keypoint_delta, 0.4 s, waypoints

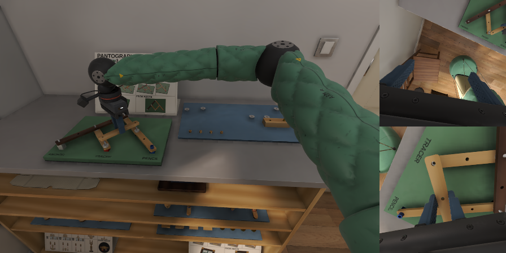R -258 381 540, 0 100 0, -72 0 70, 23. L -588 -20 335, 0 100 0, 99 0 11, 110. Base. Head -6 34. Camera 465, 0 57 82, 100 -1 0

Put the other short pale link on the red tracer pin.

R500510500483500516516500484 L500500500 B500500500
